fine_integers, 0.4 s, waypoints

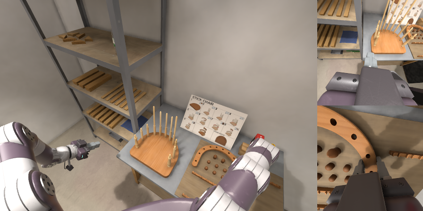R 289 -620 819, 4 -3 -100, -45 -89 1, 38. L 511 222 1074, 50 -65 -57, -81 -59 -3, 0. Base. Camera 24 -20 1774, 71 -16 -69, -22 -98 0
28856,-62026,81873,30335,-7177,770,3832,51076,22198,107424,22053,-11453,11693,0,0,0,0

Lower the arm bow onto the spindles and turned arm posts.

29677,-60441,97777,30370,-7207,880,2815,51058,22249,107420,22051,-11451,11694,37,0,0,-2
